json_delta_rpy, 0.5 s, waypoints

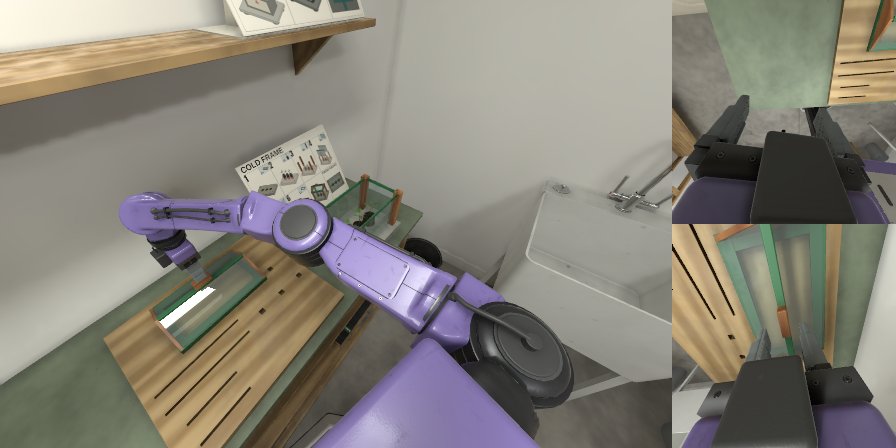R 614 38 152, 0 0 -100, 97 26 0, 43. L 400 441 380, 0 0 -100, 0 -100 0, 94. Base. Head -37 46. Camera 115 -48 686, 56 -42 -72, -60 -80 0

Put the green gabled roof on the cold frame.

{"right": {"position": {"x": 0.9, "y": 0.0, "z": -41.9}}, "left": {"position": {"x": 0.1, "y": -0.2, "z": 0.0}}}
